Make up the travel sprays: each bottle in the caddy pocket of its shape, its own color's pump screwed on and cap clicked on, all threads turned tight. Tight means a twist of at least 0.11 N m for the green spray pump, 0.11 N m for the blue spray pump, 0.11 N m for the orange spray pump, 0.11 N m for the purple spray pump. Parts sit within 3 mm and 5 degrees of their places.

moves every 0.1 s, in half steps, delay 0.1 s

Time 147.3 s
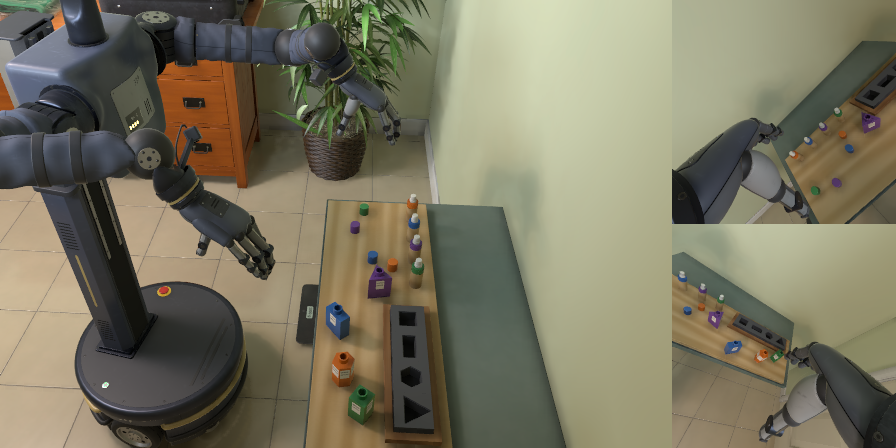C541 R461666418500600500597500476096t515488623i521606624m504606625r487607622l472604602e359610403 L520669516500600500403500524096t515512623i521394624m504394625r487393622l472396602e476655593

hold
B504500503
B515500510
B530501521
L512506501 B543501530
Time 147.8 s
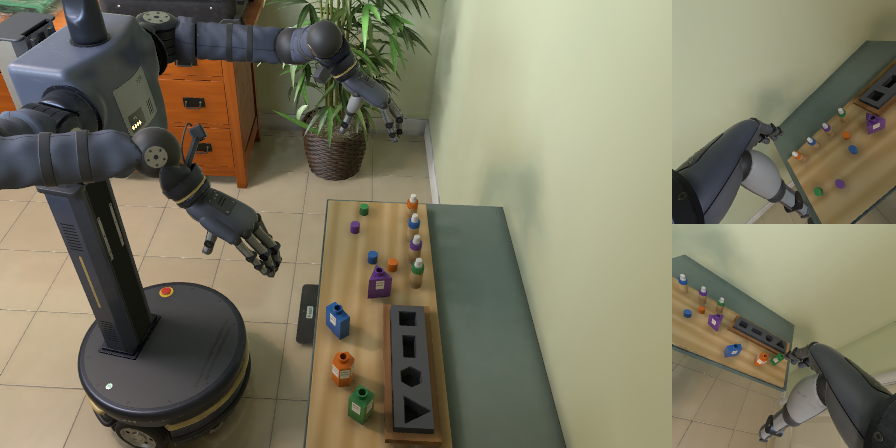C541 R469665420501600500598499479096t515488623i521606624m504606625r487607622l472604602e370610401 L525668520501600500402501521096t515512623i521394624m504394625r487393622l472396602e481655596

R516506502 B552502535
B556502538
B556502538
B552502534
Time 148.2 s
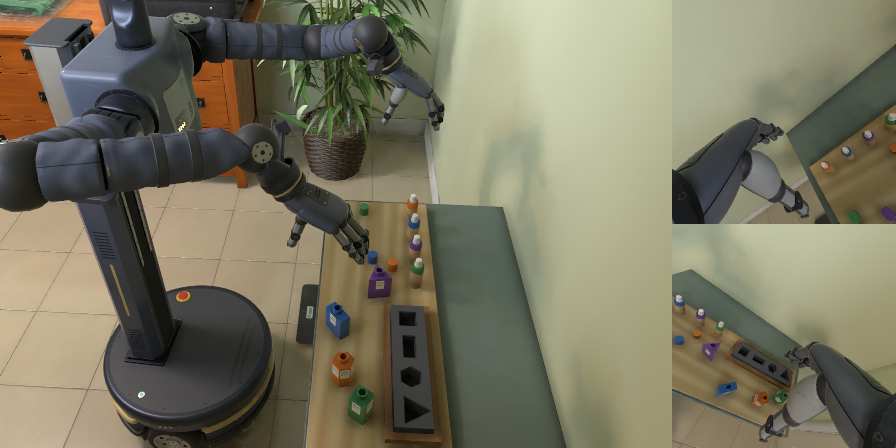C541 R508666428500600500600500490096t515488623i521606624m504606625r487607622l472604602e409610399 L552670535500600500400500510096t515512623i521394624m504394625r487393622l472396602e497655604

B543501529
B531501520
B517500511
R489496498 L489494496
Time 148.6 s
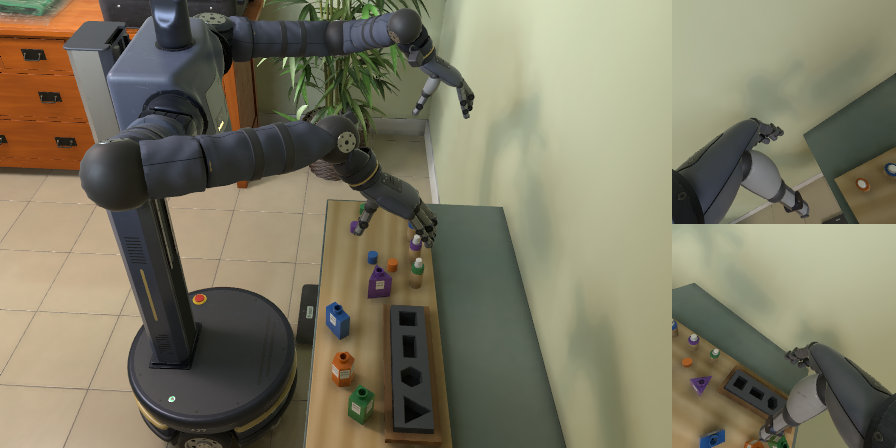C541 R530666435499600500600501497096t515488623i521606624m504606625r487607622l472604602e432610399 L567670544499600500400499503096t515512623i521394624m504394625r487393622l472396602e506655610

hold
R491496498
hold
hold
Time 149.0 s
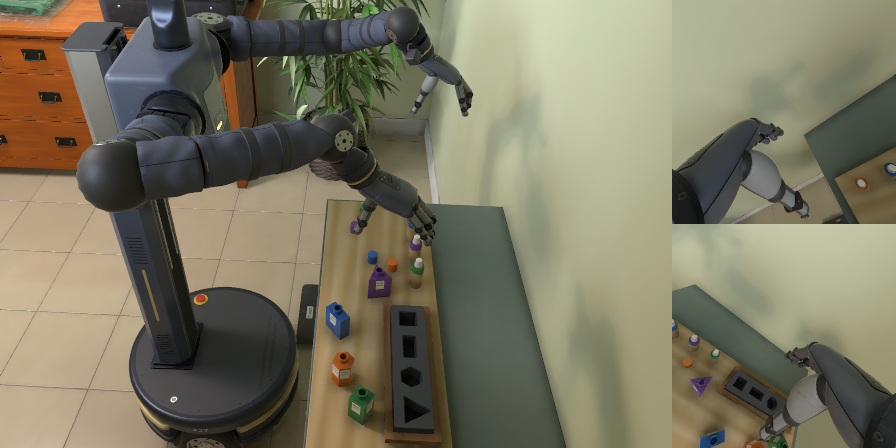C541 R527665435500600500600500497096t515488623i521606624m504606625r487607622l472604602e432610399 L564669543500600500400500503096t515512623i521394624m504394625r487393622l472396602e506655610

hold
hold
hold
hold
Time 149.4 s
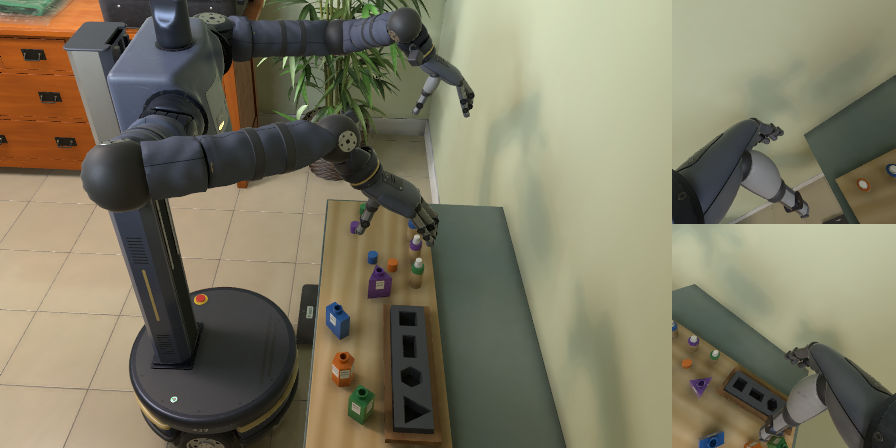C541 R528666435500600500600500497096t515488623i521606624m504606625r487607622l472604602e432610399 L565669544500600500400500503096t515512623i521394624m504394625r487393622l472396602e506655610

hold
hold
Ri501500500r500492501l500499501
Ri502500500m501500500r500462496l502480507
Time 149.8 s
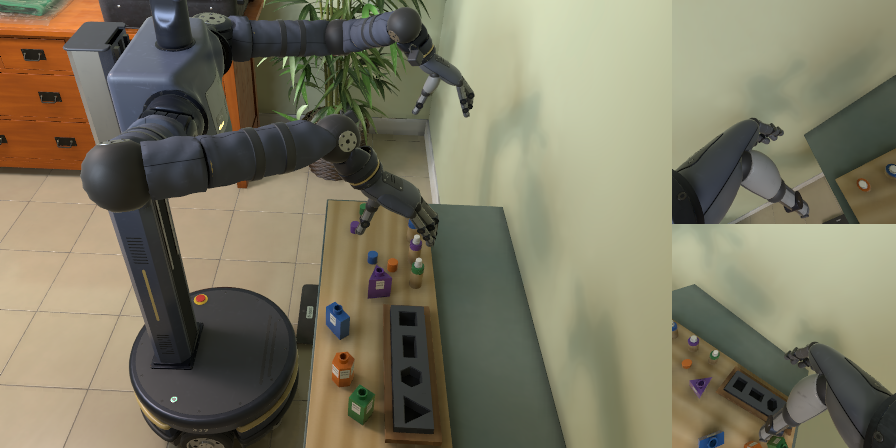C541 R528666435500600500600500497096t515488623i521606624m504606625r487605622l472604602e432610399 L565669544500600500400500503096t515512623i521394624m504394625r487393622l472396602e506655610

Ri502500500m502500500r502437471l505448498
Rm502500500r502447450l507438471
Rr502474451l505459452
Rr501495473l502486462
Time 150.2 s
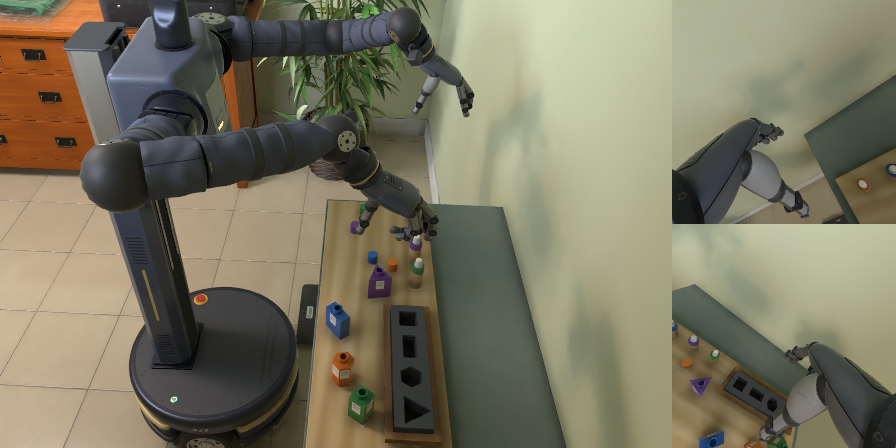C541 R528666435500600500600500497096t515488623i523606624m506606625r489540576l479539578e432610399 L565669544500600500400500503096t515512623i521394624m504394625r487393622l472396602e506655610

Rl500500482
hold
Rr500500498l501500498
R500504498l501501499
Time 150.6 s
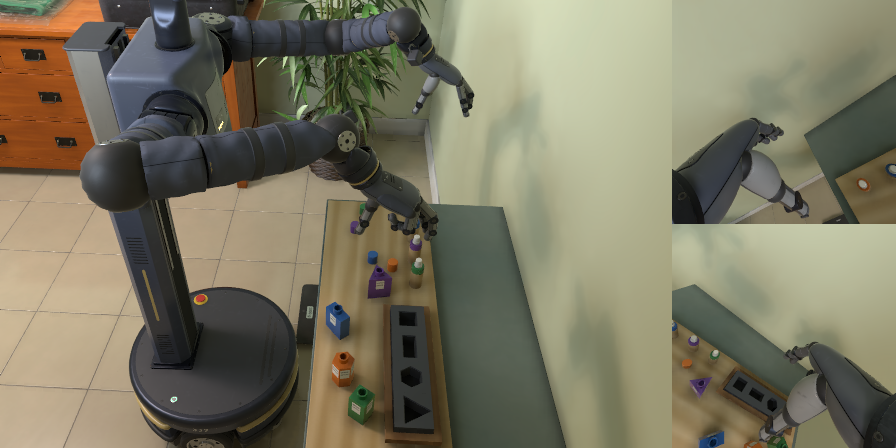C541 R528666435500600500600500497096t515488623i523606624m506606625r490540567l479538560e432610399 L565669544500600500400500503096t515512623i521394624m504394625r487393622l472396602e506655610

R497512497r500501499e500524490
R494522493500498500500e498544480
R492530490e497556476
R491534486502500500500e492568475
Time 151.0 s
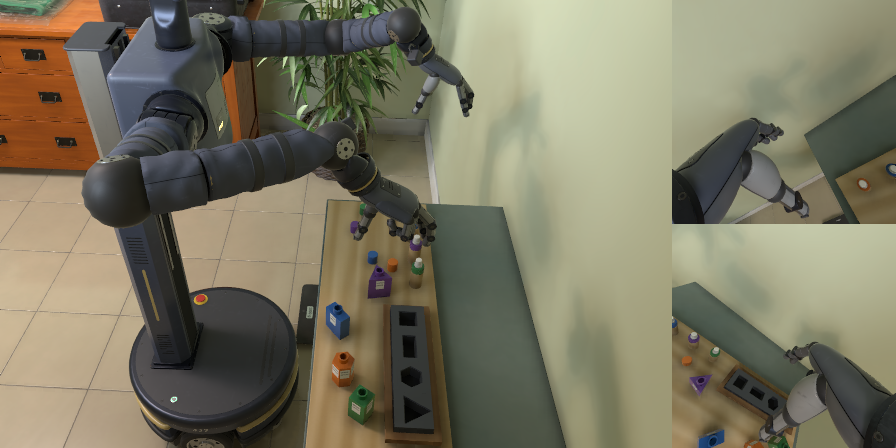C541 R527670434500600500600500498096t515488623i523606624m506606625r490540566l479539560e432618395 L565669544500600500400500503096t515512623i521394624m504394625r487393622l472396602e506655610

R487540480502502500500e489582476
R484542475500506500500e487596478
R481546469500508498500
R478548464500512498500
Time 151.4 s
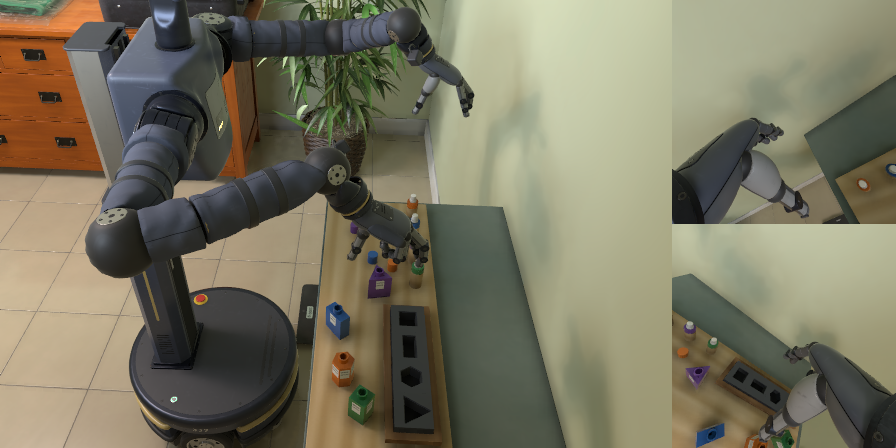C541 R524680428501600501600499494096t515488623i523606624m506606625r490540566l479539560e428639391 L565669544500600500400500503096t515512623i521394624m504394625r487393622l472396602e506655610

R473548461500516498500e467604497
R468550458500518498500e462604506
R465550454500520500500
R464544455498522502500
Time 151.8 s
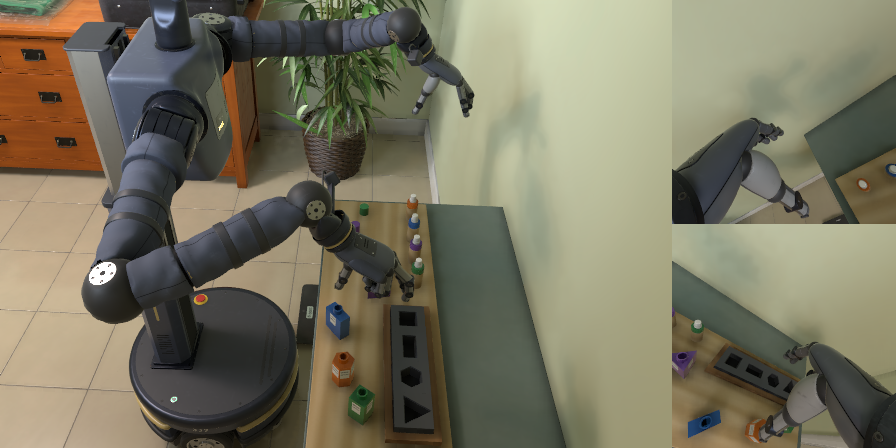C541 R517690418502600501598498480096t515488623i523606624m506606625r490540566l479539560e420662392 L565669544500600500400500503096t515512623i521394624m504394625r487393622l472396602e506655610

R462542459498522502500
R464536465498520502500
R467530472498516502500
R475522479498512502500
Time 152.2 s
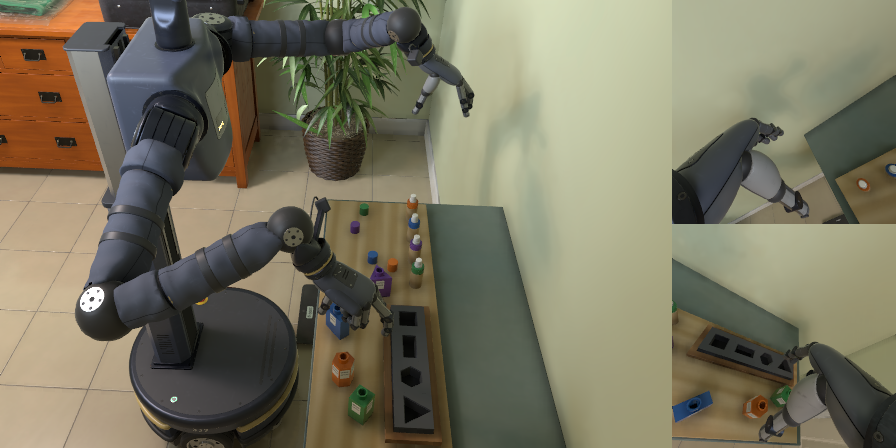C541 R509699410501600500594499466096t515488623i523606624m506606625r490540566l479539560e412675396 L565669544500600500400500503096t515512623i521394624m504394625r487393622l472396602e506655610

R485512487500508502500e488522511
R493504495e497512507
Re500504502
hold
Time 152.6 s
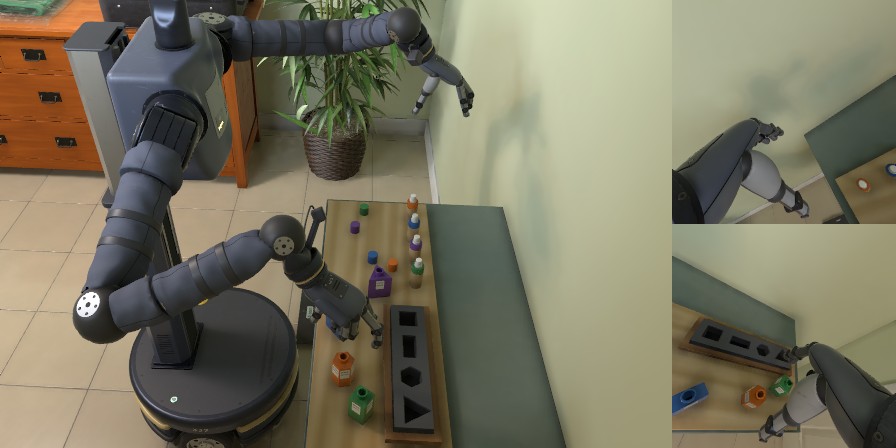C541 R507700408500600500593500462096t515488623i523606624m506606625r490540566l479539560e410678398 L565669544500600500400500503096t515512623i521394624m504394625r487393622l472396602e506655610

hold
R500514502t500502501i500496501m500498500
R500532500t500510501i500486501m500489500
R500554500t500511501i501486501m500488500
R500568500498500500500t500514501i501489500m500488500
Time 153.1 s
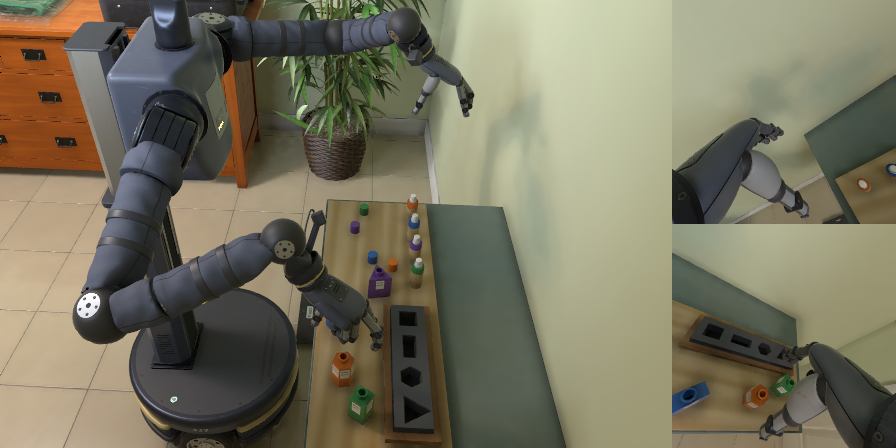C541 R507705408500600500593500463089t515494624i523596626m506600625r490540566l479539560e409681399 L565669544500600500400500503096t515512623i521394624m504394625r487393622l472396602e506655610

R500558500t500512500i500489500m500488500
R500538502t500512500i500489500m500488500
R500518502t500511500i500495500m500488500
R500506500t500504500i500496500m500495500
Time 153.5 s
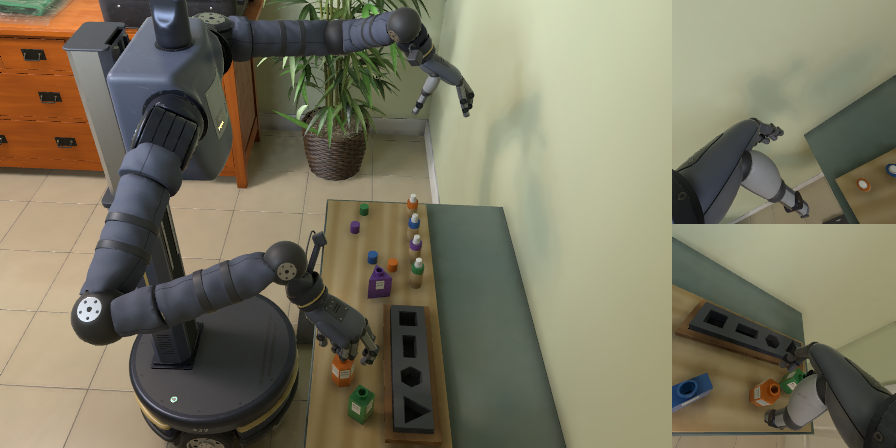C541 R507716409500600499593500463059t515509624i524582626m506584625r490540566l479539560e407684401 L565669544500600500400500503096t515512623i521394624m504394625r487393622l472396602e506655610

Rt500503500m500496500
hold
R500500500
R498508500t500507499i500495499m500496499r500500499l500500499
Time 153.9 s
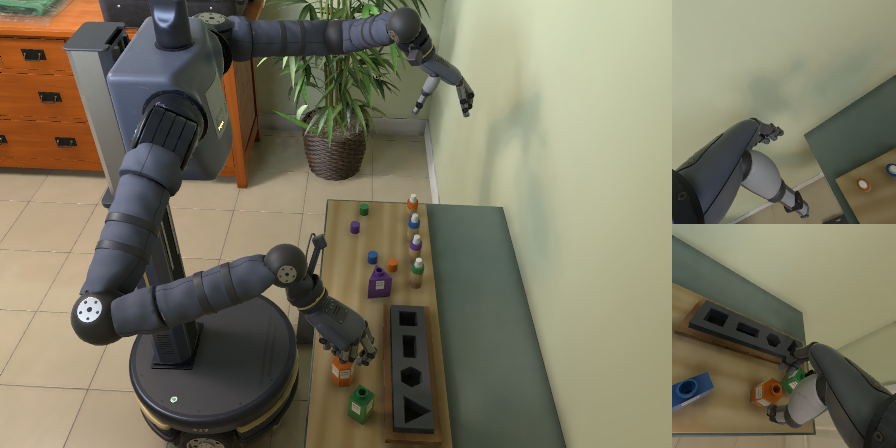C541 R507717408500600499593500463051t515513625i524579626m506579625r490540566l479539560e407684401 L565669544500600500400500503096t515512623i521394624m504394625r487393622l472396602e506655610

R498518500502500500500t501516498i499491499m500492498r500500497l500500497
R498526498t499500500i500501500m500501500r500499500l500499500
R498528498t500500501i500498501m500498501r500500501
R498522500t499501501i501496500m500497501l500500502
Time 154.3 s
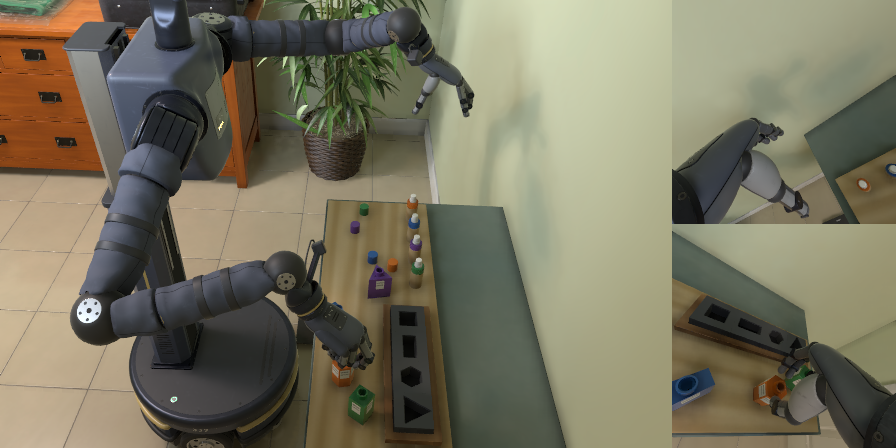C541 R507722408500600500593500463042t515519624i523576626m506576625r490540565l479539559e406686402 L565669544500600500400500503096t515512623i521394624m504394625r487393622l472396602e506655610

R500514502t500504500i500495500m500495500e496500501
R500510500t500504500i500496500m500495500e498498498
Rt501507498i499496499m500497499r500500499l500500499e498500500
R500504500t501517496i499492498m500494498r500500497l500500497
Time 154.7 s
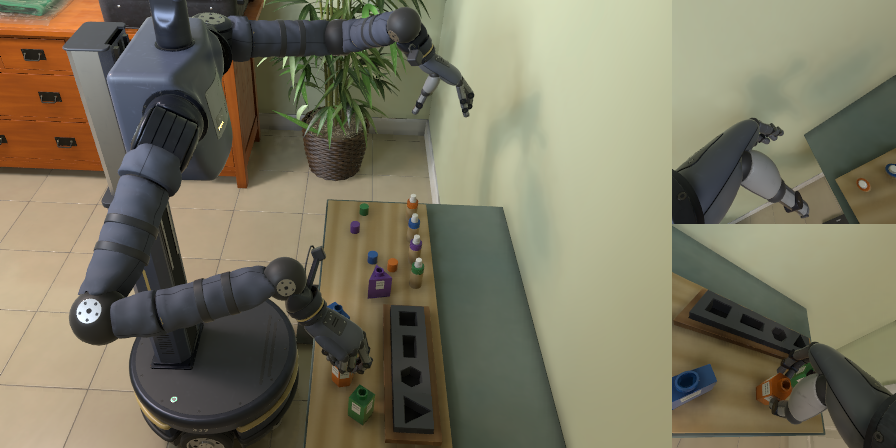C541 R507724408500600500593500463034t515522624i524571626m506571625r490540566l479539560e405686403 L565669544500600500400500503096t515512623i521394624m504394625r487393622l472396602e506655610

Rt502523493i499489497m500491496l501500497
Rt502521494m500491497r500500497
Rt502521494i499489497m500491497r500500497l501501497
R500498500t502520495i499489498 L500498500
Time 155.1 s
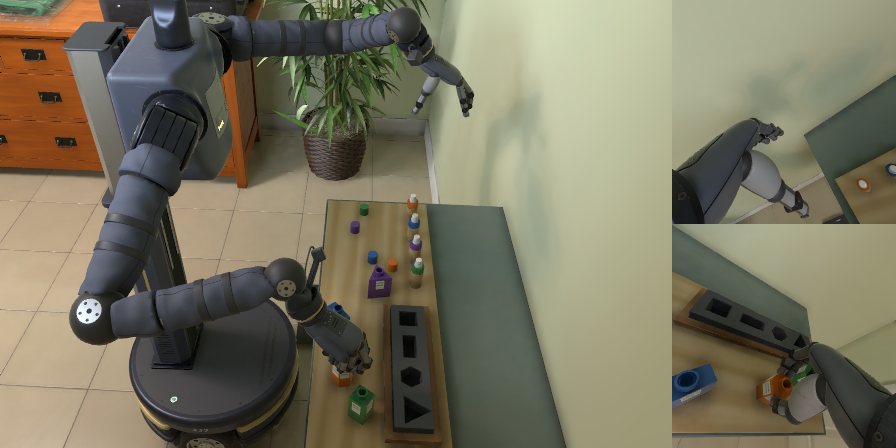C541 R507724408500600500593500463031t515524624i524570625m506571624r490540562l479539556e405686403 L565669544500600500400500503096t515512623i521394624m504394625r487393622l472396602e506655610

R500486500t502519495r500500497 L500484500
R506470501t501518496i499490498m499492498r500500497l500500498 L500466500
R528452498500492498500t501517496i499491498l500500498 L500444500
R554444494500484498500t501515496i499492498m500493498r500501497l500500498 L500426500
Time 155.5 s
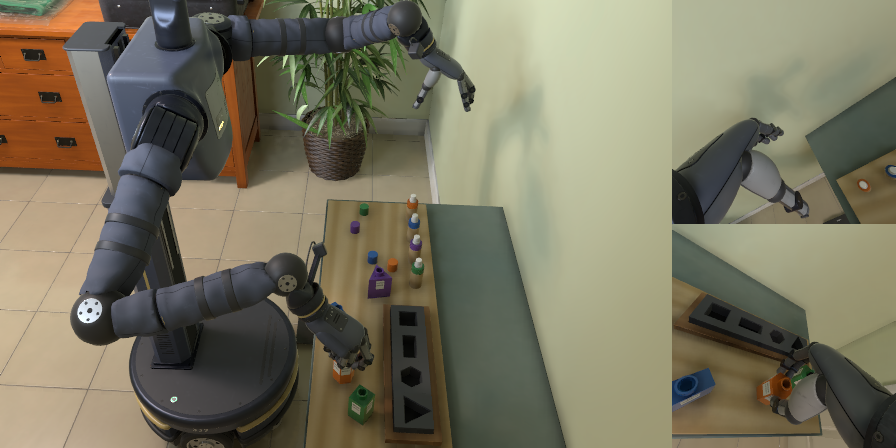C541 R510718408500600500594500465031t515524624i524570625m506571625r490540559l479540553e408683400 L565662544500600500400500503096t515512623i521394624m504394625r487393622l472396602e507651608

R576462492500478500500t501514497i499493498m500494498l500501498e571434460 L500414500
R588482491500474500500t501512498m500495499 L500414500
R583492488500476500500i499494499r499501499 L500422500
R573496486500480498500l500501499e568508504 L500432500
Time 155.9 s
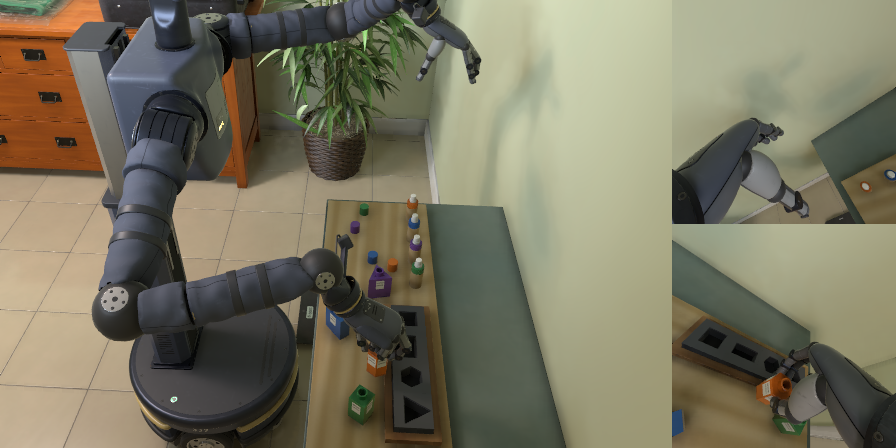C541 R527713406499600500598501482032t515523624i524570625m506571625r490541557l478541551e425669393 L565644544500600500400500503096t515512623i521394624m504394625r487393622l472396602e508640604

R566498492500480498500r500502499e562554521 L500438502
R553508499500484498500t501510498 L500448500
R534512499500490498500t501509498i500494499m500496499 L500462500
R516508500500494500500t501508498i500495499 L498480502
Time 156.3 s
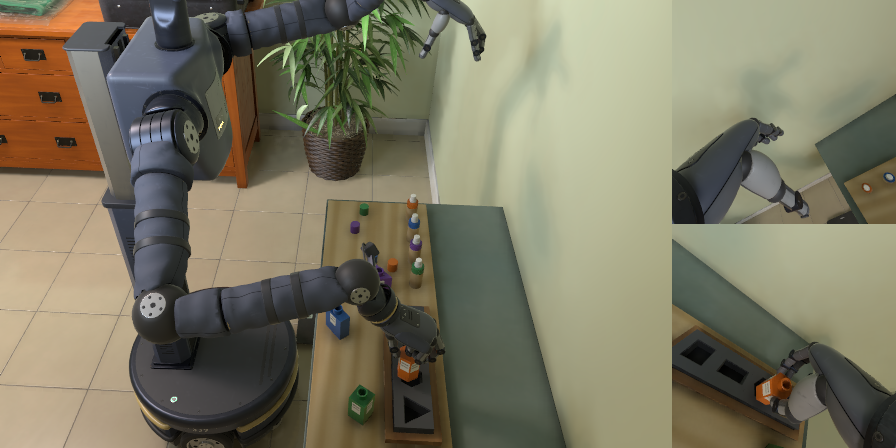C541 R538714405500600500600500493032t515523624i524571625m506571625r490543556l478542551e436678397 L565633544500600500400500503096t515512623i521394624m504394625r487393622l472396602e507632600

hold
Ri499496499m500497499
Rt501510498i499495499m500496499 L500500500
R500500500t501512498i499494499m500495499
R500504500500502498500m500494498
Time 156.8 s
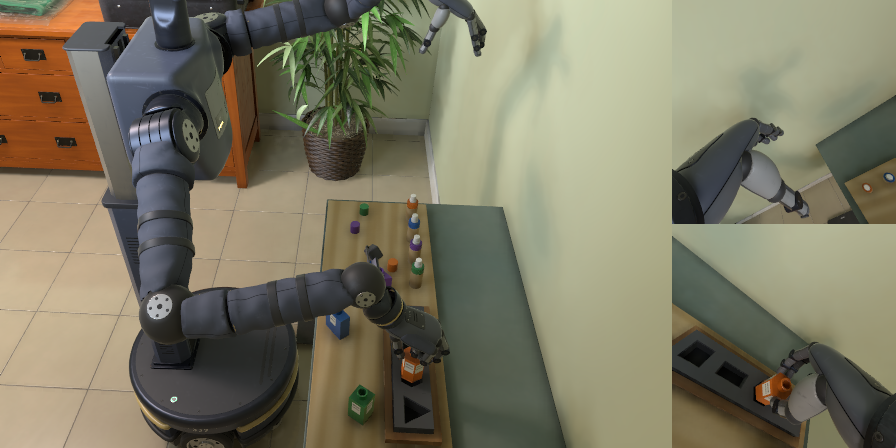C541 R539714405500600500600500495033t515523624i524571625m506571625r490543556l478542551e437678398 L565632544500600500400500503096t515512623i521394624m504394625r487393622l472396602e507632600

R500506500500504498500
R500506500m499495498
R500506500t501510498
R500508500i500495499m500496499
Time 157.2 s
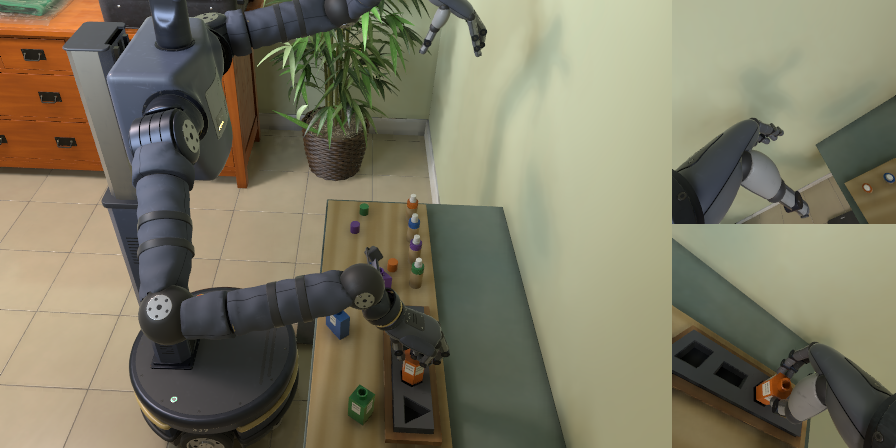C541 R539716405501600500600499493032t515523624i523570626m506571625r490543556l478542551e436679398 L565632544500600500400500503096t515512623i521394624m504394625r487393622l472396602e507632600

R500510500t501509498
R500514500
R500518500
R500520500
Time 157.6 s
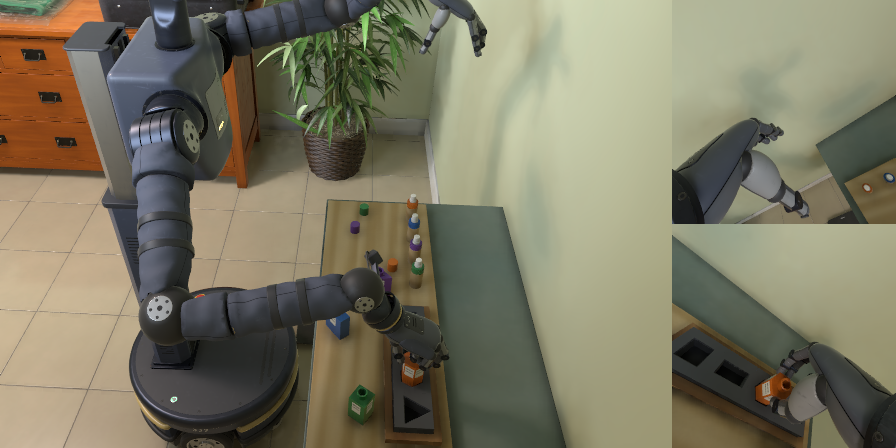C541 R539719405501600500600499493033t515523624i524570626m506571625r490543556l478542551e436680398 L565632544500600500400500503096t515512623i521394624m504394625r487393622l472396602e507632600

R500520500
R500518500
R500514500
hold
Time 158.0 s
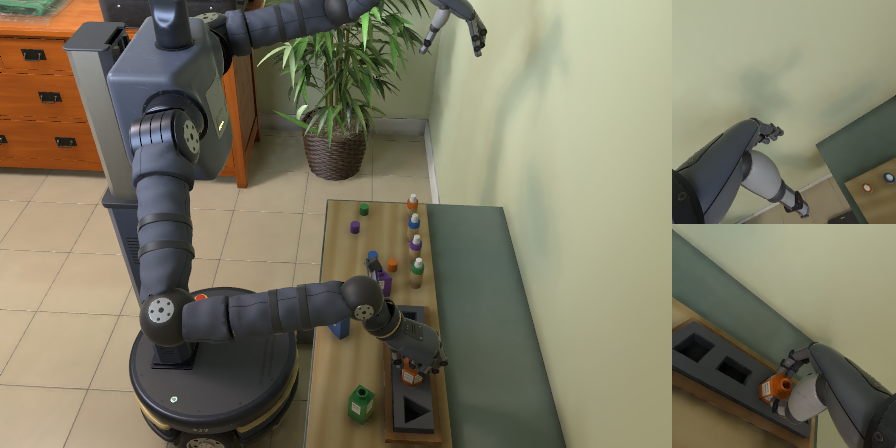C541 R539723404501600500600499493033t515523624i524570626m507571625r490543556l478542551e436682399 L565632544500600500400500503096t515512623i521394624m504394625r487393622l472396602e507632600

hold
R500502500t501511498
Ri499494499
Rt501508499i499496499m499497499
Rt500503500i500499500m500499500
R500500500t500499500i500501500m500501500
Rt500498500i500502500m500502500
R500498500t500497500i500503500m500503500
R500486500t500496500i500504500m500504500
R498470498500502500500t500494500i500506500m500506500r500498504l500498504
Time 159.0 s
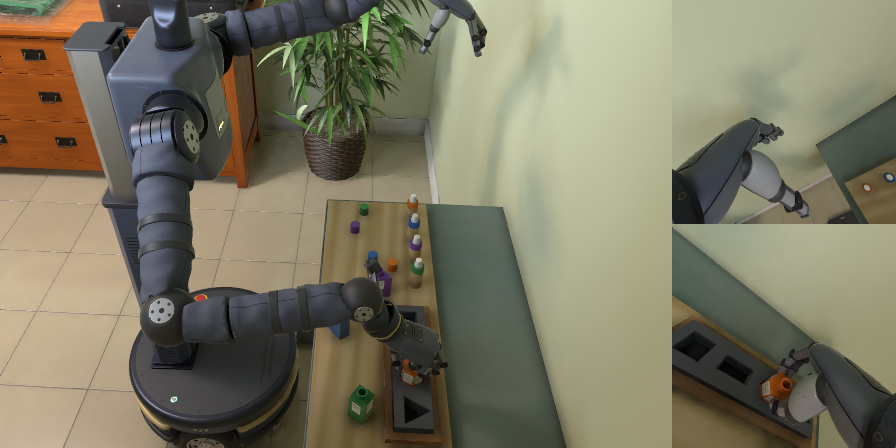C541 R539723405501600500600499493038t515520625i524573626m506574625r490543556l478542551e436681399 L565632544500600500400500503096t515512623i521394624m504394625r487393622l472396602e507632600

R481458490500512500500r500499504l500499503
R460456478500526500500t500498500i500501500m500501500r500498507l501498506
R439472466500540500500l501499503e445470483
R423490455500550502500t500501500r499500504l500500502e434500496
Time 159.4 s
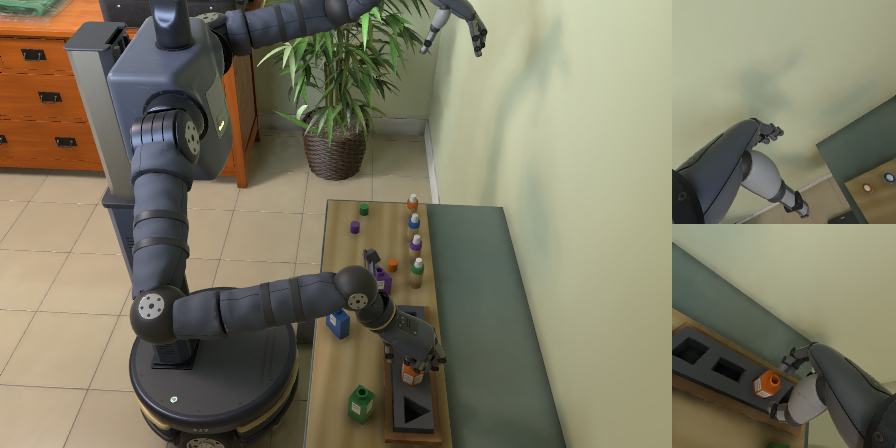C541 R534714401501600500598499479047t515516625i524578626m506578625r490541562l479540555e428675395 L565632544500600500400500503096t515512623i521394624m504394625r487393622l472396602e507632600

R418502452500552502500r500500502l500500502e434520508
R425508455500550500500r500500502
R448512466500536500500
R469516482500520502500r500500501l500500502
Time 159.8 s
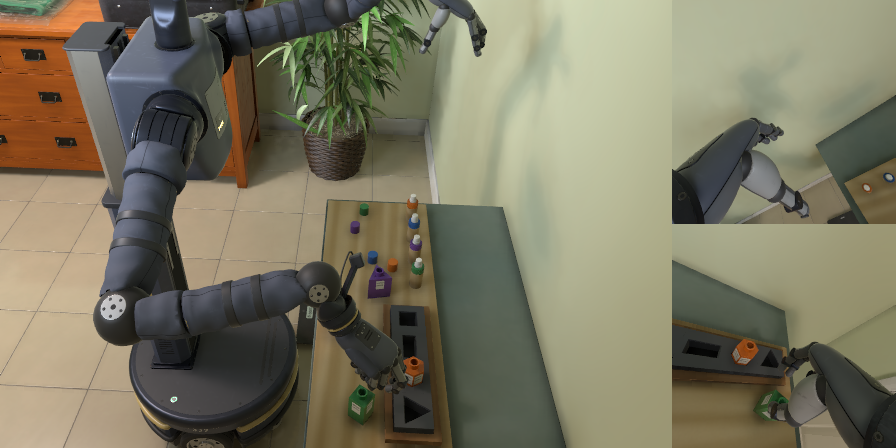C541 R517715391501600500583499445046t515516625i524577626m506577625r490540565l478539558e416680398 L565632544500600500400500503096t515512623i521394624m504394625r487393622l472396602e507632600

R488510492500510502500r500500501
hold
R500502500
hold
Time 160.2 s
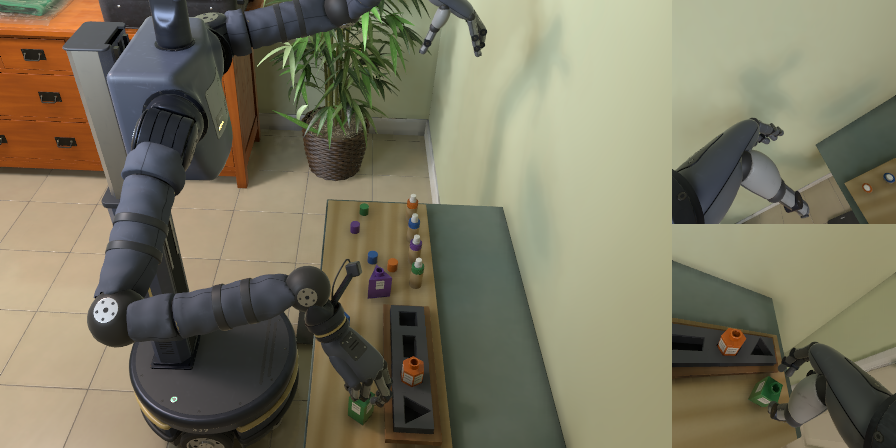C541 R515717390501600500579499439046t515516625i524577626m506577625r490540566l478540560e415681398 L565632544500600500400500503096t515512623i521394624m504394625r487393622l472396602e507632600

R498502500
R498510500
R500520502500498502500
R500526502
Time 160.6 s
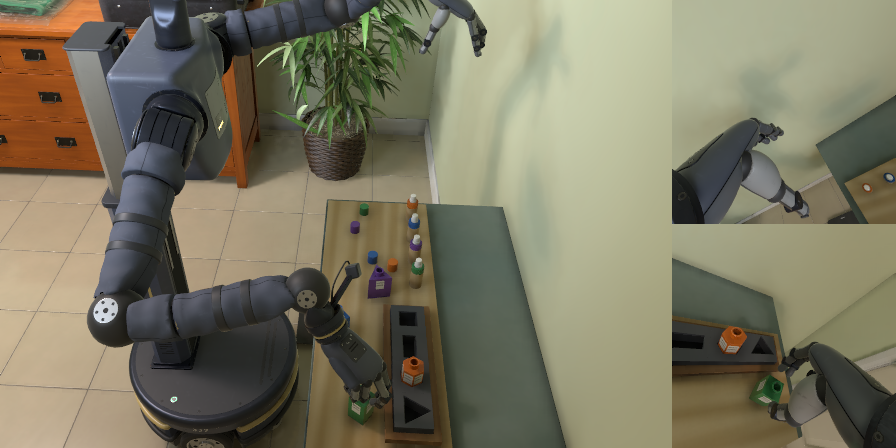C541 R515719390500600500580500440046t515516625i524577626m506577625r490540566l478540560e415682399 L565632544500600500400500503096t515512623i521394624m504394625r487393622l472396602e507632600

R500526500t500504500i500495500m500496500
R500522500t500505500i500494500m500495500
R500516500t500505500i500494500m500495500
R500510500t500505500i500495500m500495500
